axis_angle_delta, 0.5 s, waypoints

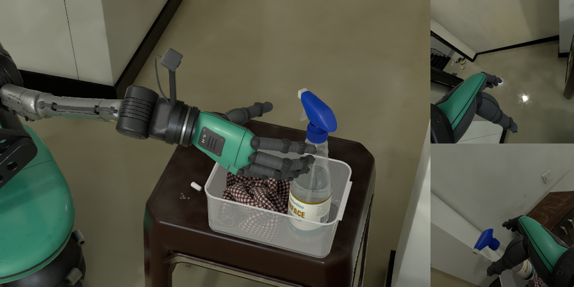R 453 -645 762, 97 -1 -26, -1 -100 0, 96, tips 15 -12 123, 21 104 125, 4 106 125, -13 107 121, -27 102 104. L 431 -2 773, 0 0 -100, -100 0 0, 96, tips 15 12 123, 21 -106 124, 4 -106 125, -13 -107 122, -28 -104 102. Camera -11 -1294 1482, 34 64 -69, 88 -48 -1

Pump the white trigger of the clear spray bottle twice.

right position: -4.8 0.1 2.0; rotation: 0.08 -0.59 0.80 0.2; thumb: 0.0 0.0 0.1; index: 0.0 0.1 0.0; middle: 0.0 0.0 0.0; ring: 0.0 0.0 0.0; little: -0.1 0.2 -0.1
left position: 0.0 0.0 0.0
